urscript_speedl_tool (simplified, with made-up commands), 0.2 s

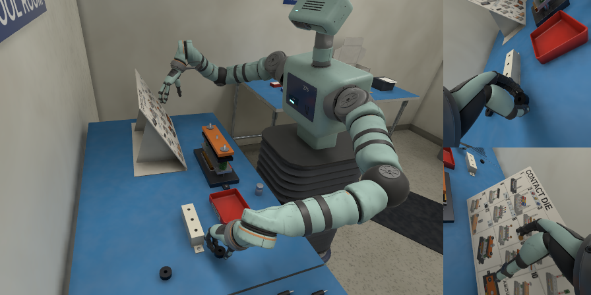R -176 430 1047, -1 100 0, -58 -1 -81, 81, tips 12 -11 103, 20 87 105, 6 90 105. L 40 587 434, 0 100 0, 76 0 -65, 22, tips 13 -21 104, 20 -56 105, 6 -56 105. Base. Camera 619, 4 53 85, 100 -7 0

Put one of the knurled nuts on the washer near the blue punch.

right: speedl(in_tool([0.000, 0.000, 0.000, 0.00, 0.00, 0.00]), a=5)
right: rq_move(0)
right: set_thumb([0.000, 0.000, 0.000])
right: set_index([0.000, 0.000, 0.000])
right: set_middle([0.000, 0.000, 0.000])
left: speedl(in_tool([0.132, -0.139, -0.207, 0.00, 0.00, 0.02]), a=5)
left: rq_move(231)
left: set_thumb([-0.002, -0.004, -0.005])
left: set_index([0.000, 0.000, 0.000])
left: set_middle([0.000, 0.000, 0.000])
set_base([0.000, 0.000, 0.00])
